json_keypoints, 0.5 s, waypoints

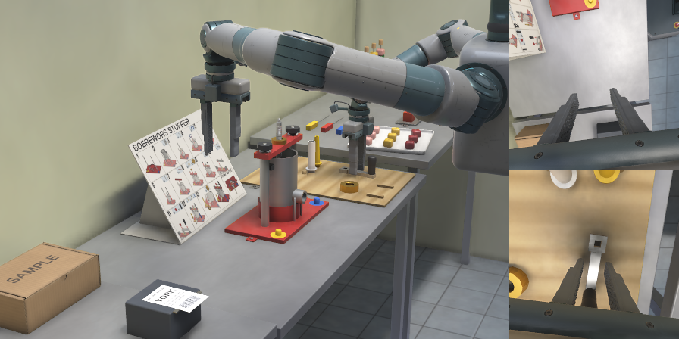R 543 -457 19, 0 0 -100, -16 -99 0, 37. L 598 369 314, 0 0 -100, -100 3 0, 57. Camera -261 1982 884, 41 -85 -32, -90 -43 0
{"right": {"points": [542.9, -456.7, 139.2, 547.2, -428.6, 19.2, 538.2, -485.2, 19.3]}, "left": {"points": [597.8, 369.1, 434.1, 559.8, 369.9, 314.0, 636.4, 367.8, 314.2]}}

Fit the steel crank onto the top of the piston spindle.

{"right": {"points": [542.3, -456.6, 133.3, 544.0, -446.7, 13.3, 540.8, -466.8, 13.3]}, "left": {"points": [597.7, 369.5, 434.0, 559.8, 370.1, 313.9, 636.4, 368.1, 314.1]}}
